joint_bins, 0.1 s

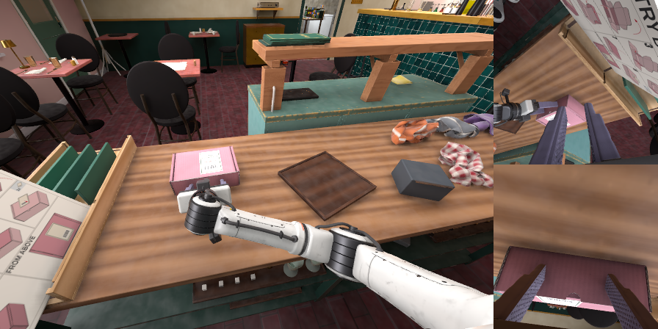R joints 41 5 -66 94 -10 -83 67, 580 26 44, 82 1 -58, -1 100 0, 90. L joints 118 97 -81 107 118 -94 -10, 378 404 321, 40 -43 -81, 54 83 -17, 27. Torso joints 335. Base. Head -12 42. Camera 152 -17 510, 73 -16 -67, -21 -98 0

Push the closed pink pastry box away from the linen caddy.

129 129 126 128 128 128 130 179 141 139 121 121 126 125 132 53 129 128 128 128 128 128
